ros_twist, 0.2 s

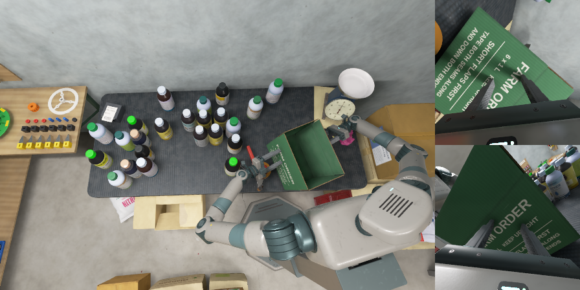R 449 -254 975, -21 97 -12, 68 6 -73, 76. L 437 -9 974, 23 -97 -12, 63 5 78, 75. Base. Camera 171 417 2279, 32 -7 -95, -28 -96 -2

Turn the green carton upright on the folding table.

right_twist: {linear: {x: 0.025, y: 0.002, z: -0.098}, angular: {x: -0.03, y: 0.32, z: 0.00}}
right_gripper: {position: 0.076}
left_twist: {linear: {x: 0.020, y: 0.001, z: -0.107}, angular: {x: -0.04, y: 0.32, z: 0.00}}
left_gripper: {position: 0.076}
cmd_vel: {linear: {x: 0.000, y: 0.000}, angular: {z: 0.00}}
